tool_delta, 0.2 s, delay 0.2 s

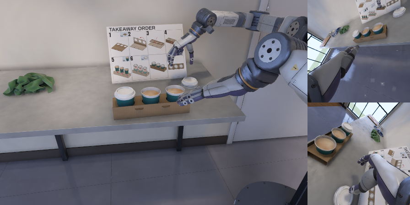R 132 374 972, 0 100 0, -99 0 -16, 84, tips 15 -3 124, 23 96 126, 7 96 125, -10 40 66, -21 39 60. L 165 326 460, 0 100 0, 76 0 -65, 31, tips 56 -104 75, 27 -144 96, 5 -156 100, -18 -144 98, -40 -123 85. Base. Camera 1279, 0 52 85, 100 0 0

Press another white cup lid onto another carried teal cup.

R481465510500500501501t500499500m500500500r500500500l500500500 L500501500500500500499t499500500i500500500m500500500l500500500 B500500500
